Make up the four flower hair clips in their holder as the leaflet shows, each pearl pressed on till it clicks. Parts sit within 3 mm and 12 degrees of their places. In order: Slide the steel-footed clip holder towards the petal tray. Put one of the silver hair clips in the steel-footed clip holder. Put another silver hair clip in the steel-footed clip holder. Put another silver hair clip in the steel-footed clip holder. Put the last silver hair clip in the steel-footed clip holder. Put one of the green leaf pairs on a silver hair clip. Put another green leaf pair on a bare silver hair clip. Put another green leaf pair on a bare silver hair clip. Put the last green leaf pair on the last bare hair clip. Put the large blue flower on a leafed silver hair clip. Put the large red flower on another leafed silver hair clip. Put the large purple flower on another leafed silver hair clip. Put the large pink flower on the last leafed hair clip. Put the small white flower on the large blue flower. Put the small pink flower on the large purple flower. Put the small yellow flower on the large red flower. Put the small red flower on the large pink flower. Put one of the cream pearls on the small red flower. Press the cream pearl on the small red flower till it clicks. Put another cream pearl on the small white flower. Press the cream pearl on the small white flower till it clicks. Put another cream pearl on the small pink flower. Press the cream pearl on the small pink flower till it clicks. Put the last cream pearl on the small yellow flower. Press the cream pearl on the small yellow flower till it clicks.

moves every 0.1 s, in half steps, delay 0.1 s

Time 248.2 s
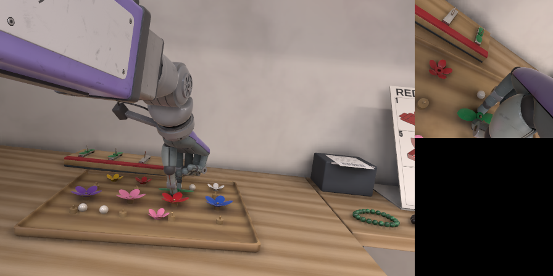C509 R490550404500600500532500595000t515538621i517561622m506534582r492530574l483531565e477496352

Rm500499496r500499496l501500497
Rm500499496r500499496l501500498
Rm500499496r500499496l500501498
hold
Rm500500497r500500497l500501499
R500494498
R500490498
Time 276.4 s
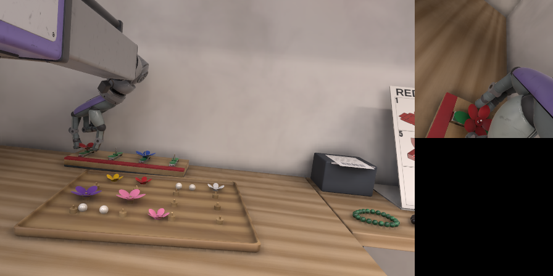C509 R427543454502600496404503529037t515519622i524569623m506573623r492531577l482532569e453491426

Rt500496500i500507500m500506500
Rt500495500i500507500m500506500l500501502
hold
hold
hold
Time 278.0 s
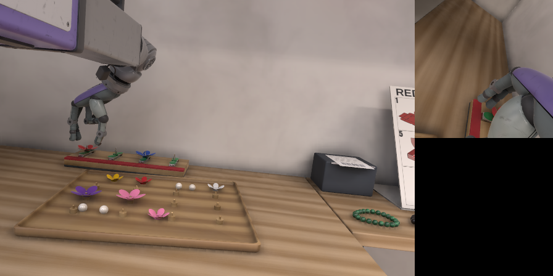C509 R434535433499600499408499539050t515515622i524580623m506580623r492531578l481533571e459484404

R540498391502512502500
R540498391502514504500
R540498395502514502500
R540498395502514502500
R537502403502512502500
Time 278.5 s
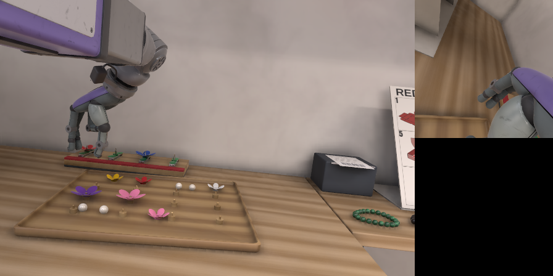C509 R443535409497600501413496548050t515515622i524580623m506580623r492531578l481533571e467485374

R532508413502510502500
R527518430500508502500
R521524448500506500500
R513524471
R505520484
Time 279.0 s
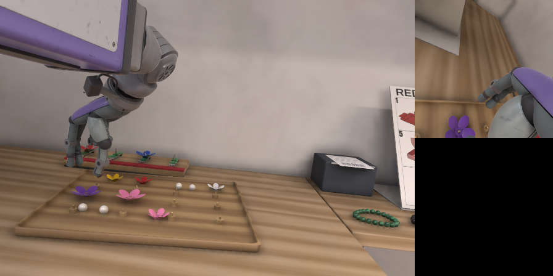C509 R450539389495600504417494556050t515515622i524580623m506580623r492531578l481533571e472488352

R503512494
R502504498500500500500
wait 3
R500498498
hold
R498498500
hold
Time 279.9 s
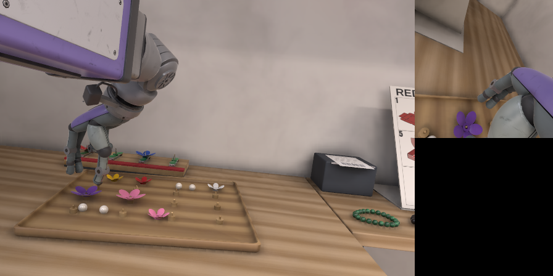C509 R451541388495600503417494556050t515515622i524580623m506580623r492531578l481533571e472490350

hold
hold
R502512498
R502524498
R502530498
R500528498
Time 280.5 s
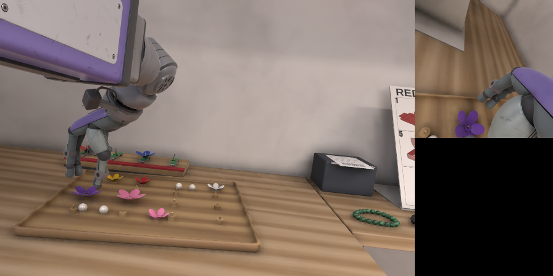C509 R451544388495600504417494556050t515515622i524580623m506580623r492531578l481533571e472492350

R500520498
R500514498
R502506498500502500500
R502504500
hold
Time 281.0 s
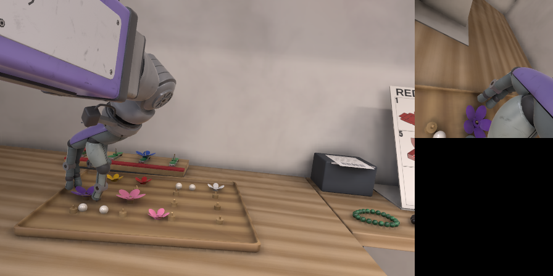C509 R451549388495600503418494556050t515515622i524580623m506580623r492531578l481533571e472496350

hold
Rt500503500i500503500m500498500
Rt500507500i500500499m500495500
Rt500506500i500496500m500495500
Rt500503500i500492500m500495500
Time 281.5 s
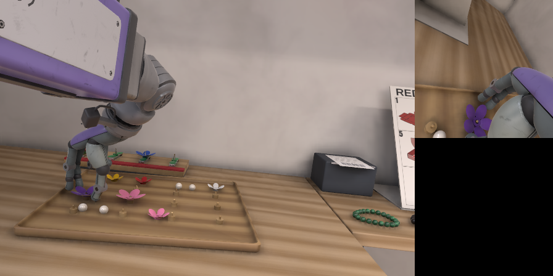C509 R451549388495600503418494557044t515519622i524581623m506577623r492531578l481533571e472496350

R500498498t500496500i500495500
Rt500497500m500499500
Rt500500499i500498500m500499500r500500499l501500499
Rr500500498
Rt500502500r499500500l501500500
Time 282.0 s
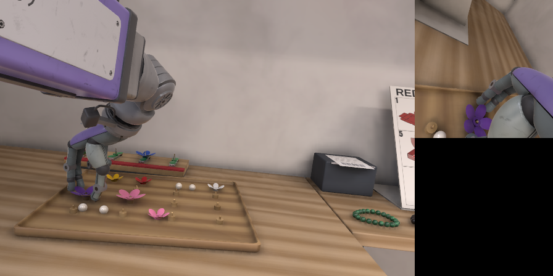C509 R450549388495600503418494557041t515518622i524574623m506573623r492531578l482532570e472496350

Rt500500501i500498500l500500501
Rt500501500m500499500r500500499
Rt500502500i500497500l501500499
R502496498m500498500
R502492498t500503500r500499498
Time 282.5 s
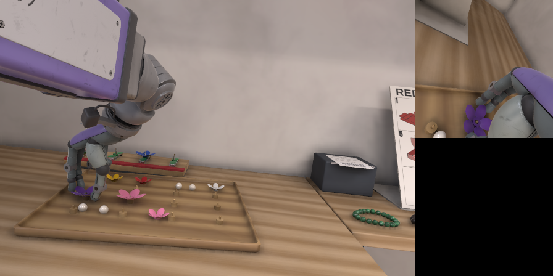C509 R451549388495600503418494557039t515518622i524572623m506572623r491531577l482532570e472496350

R502488498m500499500
R500486498t500502500
R500482500
R500472502
R501460512500498500500
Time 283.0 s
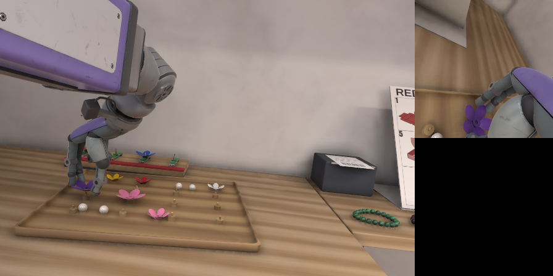C509 R451546388495600503418494557038t515518622i524572623m506572623r491531576l482532569e472494350

R499450528
R497454552500494502500
R495466578500492502500
R493480598500490500500
R492490608500490500500
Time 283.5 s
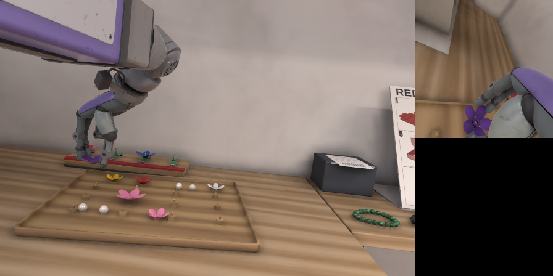C509 R450536401495600503415494553038t515518622i524572623m506572623r491531576l482532569e472486360

R492496612502490500500
R494498612502492500500
R492498612502490500500
R492498612502490500500r500501500
R492500608502490500500
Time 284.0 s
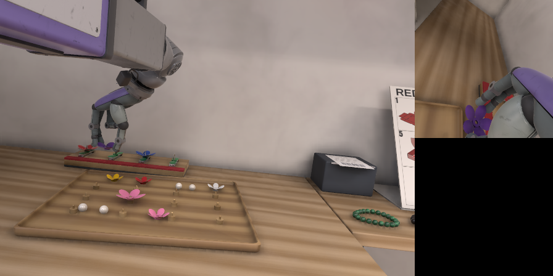C509 R447535428495600502411495545038t515518622i524572623m506572623r491531576l482532569e472485390

R493500598502492500500
R494502584502494500500
R496506566502494500500
R498510546
R499512528
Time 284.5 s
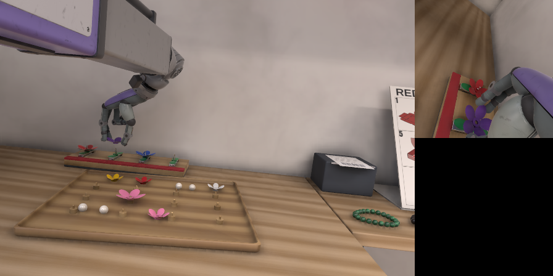C509 R446537450495600502408495539038t515518622i524572623m506572623r491532577l482532569e472486416

R501510512
hold
hold
hold
R500500498
R498502498500498500500
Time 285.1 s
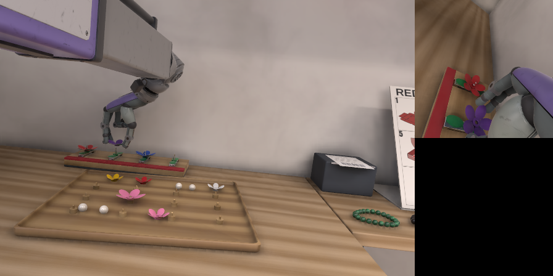C509 R446539453495600502408494539038t515518622i524572623m506572623r491532577l482532569e472488420

R498506498
R500508498
R500512498
R500512498
R500512498
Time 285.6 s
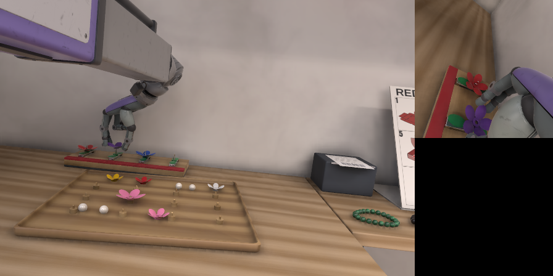C509 R445541453495600502408494538038t515518622i524572623m506572623r491532577l482532569e472490420

R502508498
hold
R502500498t500501500i500499500r500499500
Rr500499500
Rt500499500i500501500m500501500r500501500
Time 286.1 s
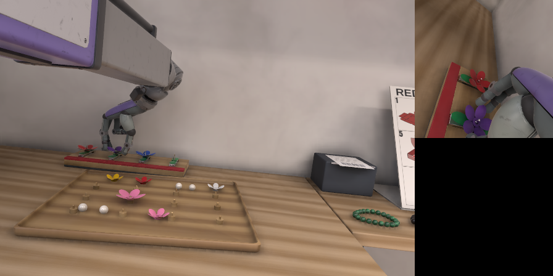C509 R445543453495600502408494538039t515518623i524572623m506572623r492531577l482532569e472492420

Rr500501500
Rt500499500i500501500m500502500
Rt500498500i500502500
Rt500497500i500504500m500504500
Rt500495500i500508500m500507500r500499500l500500501
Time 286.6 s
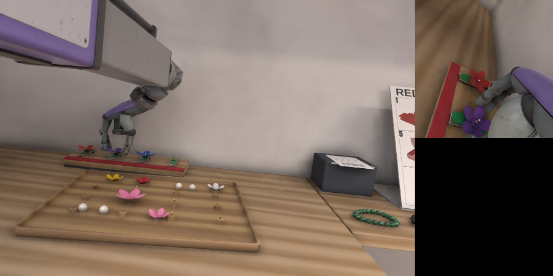C509 R445543453495600502408494538043t515516623i524574623m506574623r492532577l482532569e472492420

Rt500497500i500506500
Rt500500499l500500502
hold
Rt500502500i499500500
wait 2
R500490498
R500480496
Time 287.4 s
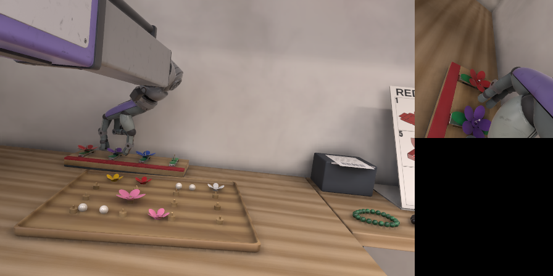C509 R445543453495600502408494538050t515515622i523581623m506580623r492531578l482532570e472492420

R505468488
R510462477500502500500
R518466453500504502500
R527474430500506502500
R535486409500508500500
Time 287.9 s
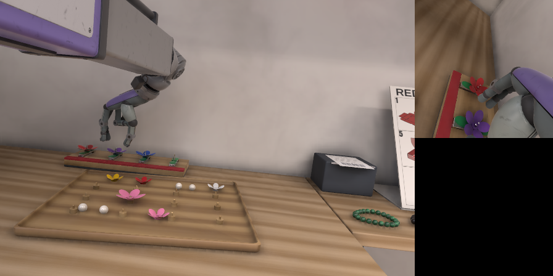C509 R447536447494600502408494540050t515515622i523581623m506580623r492531578l482532570e473487415

R539494399500508500500
R542498395500510500500
R542498395500510500500
R540498395498508500500
R540498393498508500500
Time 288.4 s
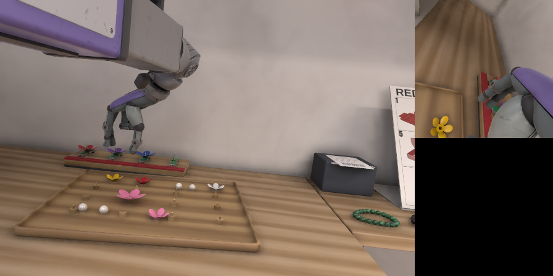C509 R457535423495600504412493547050t515515622i523581623m506580623r492531578l482532570e479486389

R540500395498508500500
R540500397500508500500
R537504405500508500500
R534510415498508500500
R526518432498506500500
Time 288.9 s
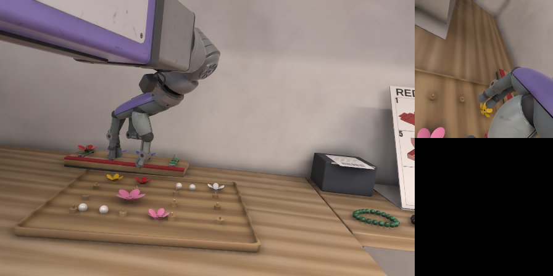C509 R466536398494600505416493553050t515515622i523581623m506580623r492531578l482532570e486486363

R521524450
R513524469498502500500
R505520484
R503512494
hold
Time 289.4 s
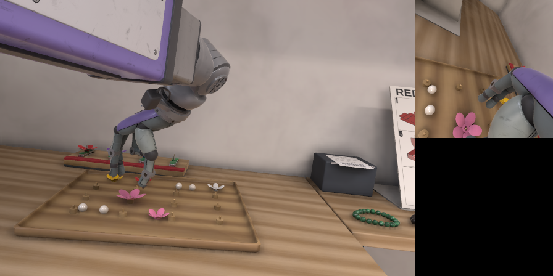C509 R470541389494600503417493556050t515515622i523581623m506580623r492531578l482532570e488490352

hold
hold
R500510500
R500522502500500498500
R500528500
R500526500
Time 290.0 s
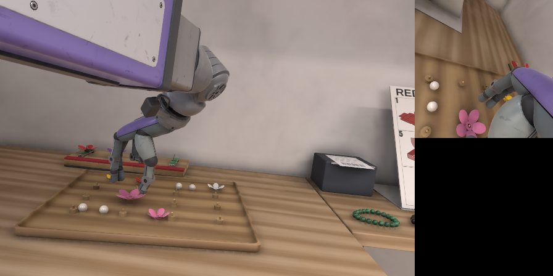C509 R470544389495600503417494556050t515515622i523581623m506580623r492531578l482532570e488492352

R500520498
R500514498
R500508498
R500504500
hold
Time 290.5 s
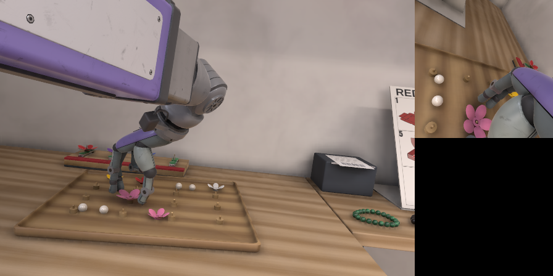C509 R470549389495600503417494556050t515515622i523581623m506580623r492531578l482532570e488496352

Ri500504500m500498500
Rt500503500i500500499m500495500
Ri500496500m500495500
Rt500503500i500492500m500495500
Rt500502500i500497500
Ri500498500
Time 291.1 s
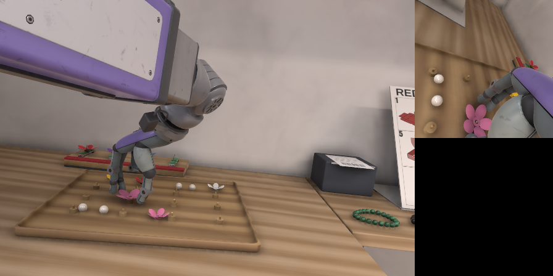C509 R470549389495600503417494556043t515518622i523578623m506575623r492531578l482532570e488496352

Rt500502500i500497500
Rt500501500m500499500
Rt500500499r500500499l501500499
Rt500502499i500497499m500497499r500499498
hold
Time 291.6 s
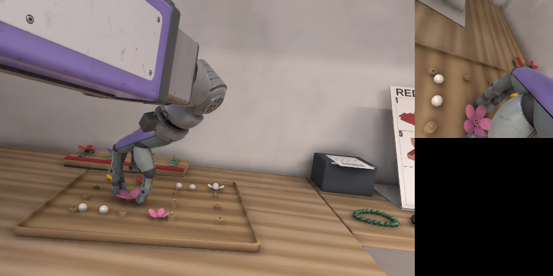C509 R470549389495600503417494556040t515518622i523574623m506573623r492531578l482532570e488496352

Rt500503500i500498500
Rm500498500
hold
R500496498m500499500
R500492498
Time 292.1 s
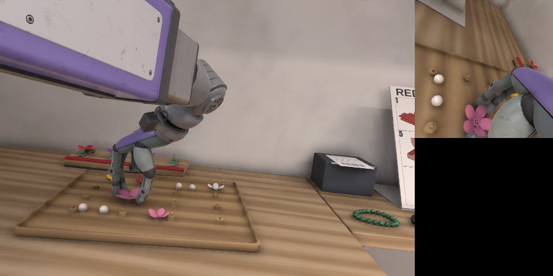C509 R470549389495600503417494556038t515519622i524573623m506571623r492531577l482532569e488496352

R500488498t500502500
R502488498
R502482500
R502472500
R503460510500506500500
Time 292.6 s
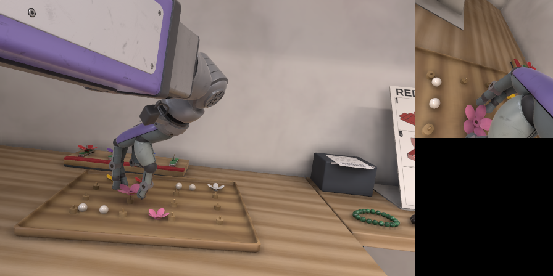C509 R470546389495600503417494556038t515518622i523572623m506571623r492531577l482532569e488494352

R506452525500512500500
R510454543500522500500
R513464557502530500500
R516478570502536500500
R517490574502538500500
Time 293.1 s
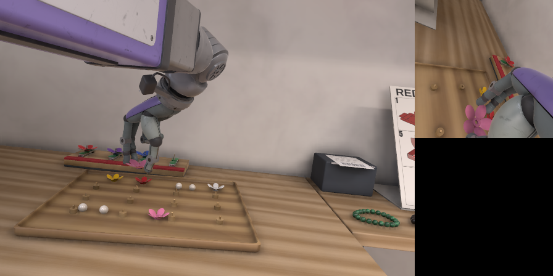C509 R472536399496600504427494569038t515518622i523572623m506571623r492531577l482532569e488486356

R519496576502538500500
R519498578502538500500
R517498578502538500500
R519498578502540500500
R519498578502540500500
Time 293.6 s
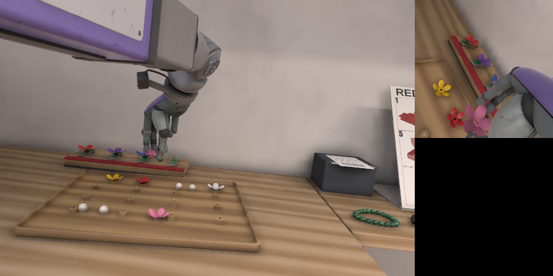C509 R476535418497600505453494588038t515518622i524572623m506571623r492531577l482532569e487485368

R517498576502540498500
R517500578502540498500
R517498578502540498500
R517500574502538500500
R516502568502534500500
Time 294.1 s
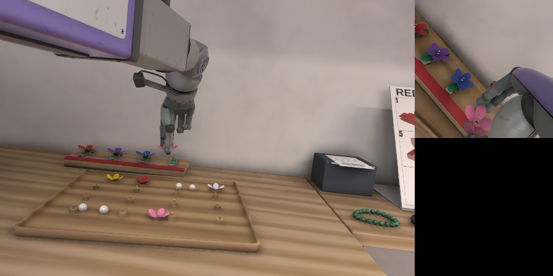C509 R481535438499600506485494599038t515518622i524572623m506571623r492531577l482532569e483485382

R515506558502530498500
R512508547502524498500
R509510533502518498500
R506512521500512500500
R503510510
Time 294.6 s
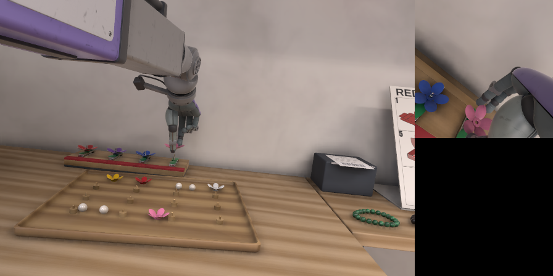C509 R483537450500600506506494600038t515518622i524572623m506571623r492531577l482532569e480487394

hold
R502500498502500498500
hold
hold
R500500498500502500500
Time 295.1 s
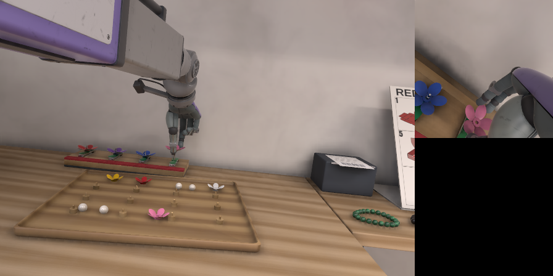C509 R484539451501600507508493599038t515518622i524572623m506571623r492531577l482532569e479488395

R500504498
R500508498
R500510498
R500512498
R500512498
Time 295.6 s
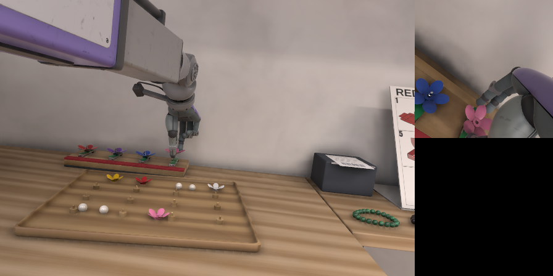C509 R484541451501600506509494599038t515518622i524572623m506571623r492531577l482532569e479490396

R500510498
R500508496
hold
R502502498t500502500
Rt500501500i500499500m500499500
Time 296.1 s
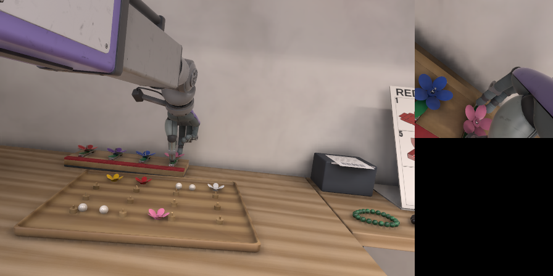C509 R484543451501600506509493599038t515518622i524572623m506571623r492531577l482532569e479492395

Rt500499500i500501500m500501500r500500501
Rr500500499
Rt500499500i500502500m500502500r500500499
Rt500498500
Rt500497500i500504500m500505500r500500501
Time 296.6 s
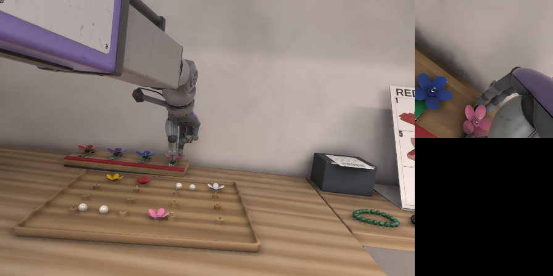C509 R484544451501600506509493599041t515517622i524574623m506573623r492531577l482532569e479493396

Rt500495500i500507500m500507500l500500501
Rt500498500i500505500l500501501
Rt500500499l500501501
Rl500501501
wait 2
R500488498
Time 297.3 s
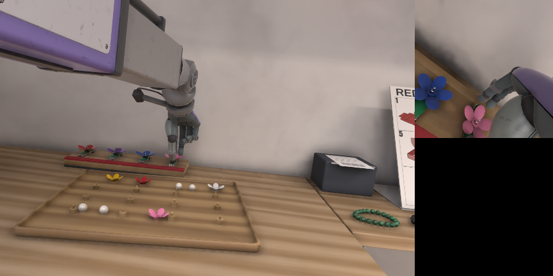C509 R484544451501600506509493599050t515515622i524580623m506580623r492531578l482532570e479493396

R500478496
R505466490500502500500
R509462485498506500500
R514468483498508500500
R514480483498508500500
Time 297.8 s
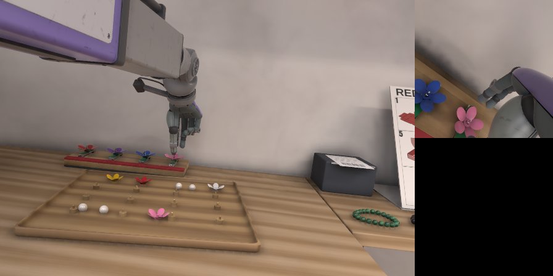C509 R485537450501600506511494599050t515515621i524580623m506580623r492531578l482532570e479488394

R509490487
hold
R500498498
hold
hold
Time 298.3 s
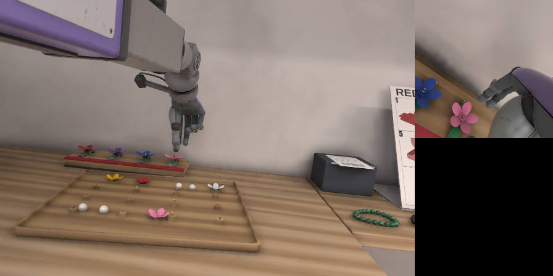C509 R486536448501600505514495599050t515515621i524580623m506580623r492531578l482532570e480486393

Rt500500501i500501500m500499500
Rt500494501i498507499m499491498
Rt500486502i495515498m499474488
Rt501480500i495519496m500463473
Rt500482499i494516496m500471472
Rm501485481
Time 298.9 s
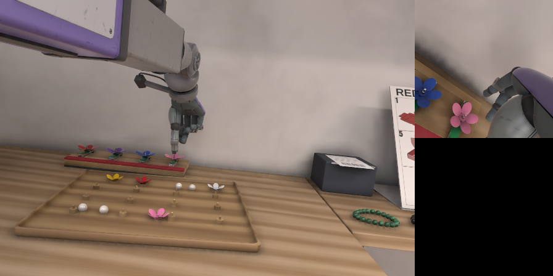C509 R486536448501600505514495599060t515498623i519598620m505547604r492531578l482532570e480486393

Rt500495499m501494492
Rm501497493
Rm500498495
R503496494500502500500t500504500i500497501m500499497
R507494489500504502500t500507500i500494502
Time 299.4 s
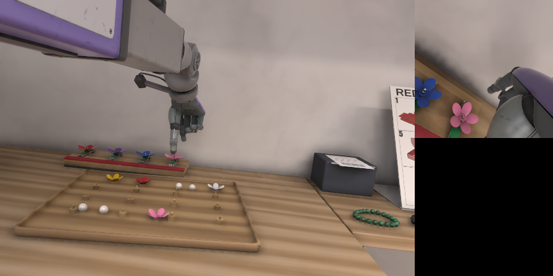C509 R486536448501600505514495599065t515490622i515604618m506536587r492531578l482532570e480486393

R514494479498508502500t500510500i500491503
R523494468498514502500t500510500i500490502
R532494455496520500500t500511500i500490502
R544494442494526501500t500511500i500491502
R553496431494532501500t500510500
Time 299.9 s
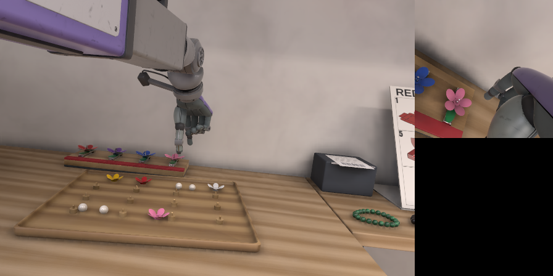C509 R490535442501600503523497597045t515504622i516591622m506536587r492531578l482532570e481485388

R557498423494536503500t500507500i499493501
R558502419492536503500t500505500i499491500
R557508423492534503500t500504500i500495500
R548518434494530501500t500505500i500497500
R539530449494524501500t500501500i500499500
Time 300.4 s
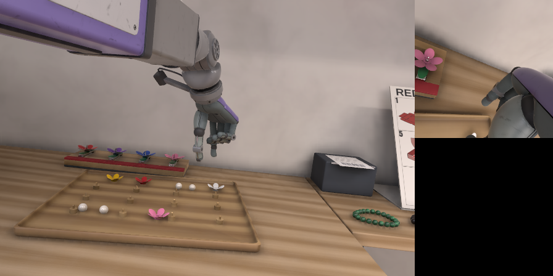C509 R505536422498600498552503585026t515516622i515579623m506536587r492531578l482532570e487484375

R525532466496516502500t501504499i501488499m500499498r500500498l501500499
R514528483t500496500i500499500m500501500r500501500l500500501
R505518492t500499500i500501500m500501500
R502508496t500504500i500497500m500500501l500500501
Rt501518496i501481497m500498496r500499496l501499497
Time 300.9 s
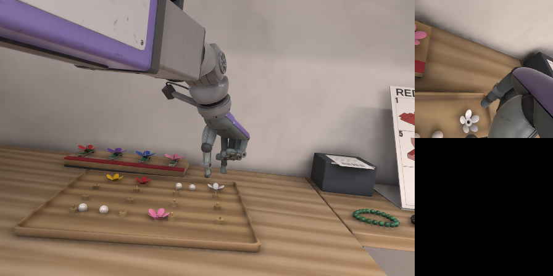C509 R509543416496600496560506580024t515517622i515575623m506537586r492532578l482532571e489489370

R500498498t500501500i500502500m500500501r499500500l501500500
Rm500501501
R500500500i499511501m500501502l500501502
R500512500500502500500
R500522498
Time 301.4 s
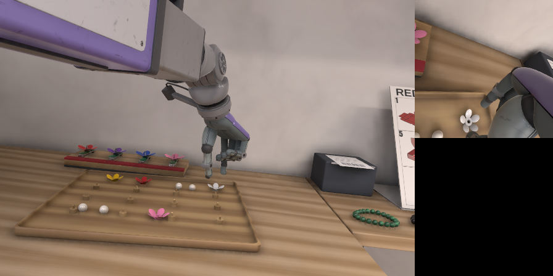C509 R509543416496600496560506580021t515520622i515575623m506537587r491532578l482532570e489489370

R500528498
R500526498
R500520498
R500512498
R500508498
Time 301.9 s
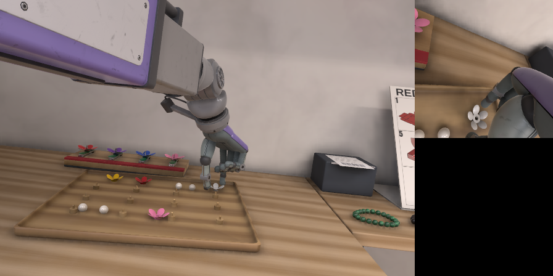C509 R509549416496600496560506579022t515519622i515575623m506537587r491532579l481532571e489494371

hold
hold
Rt500503500i500499500
Rt500506500i500496500
Ri500496500
Rt500504500i500496500
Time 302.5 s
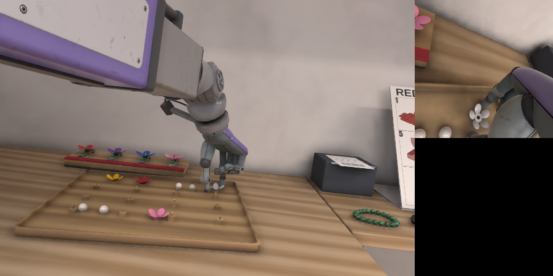C509 R509550416496600496560506579018t515522622i515574623m506537587r491532579l481532571e489495371

Rt500501500i500497500
Rt500501500m500499499r500499498l501500499
Rt500502500i500498500m500499497r501499497l501500498
Ri500498500m500499497r501499496
Rt500503500i500497500l501500498
Rt500504499m500499499
Ri500496499
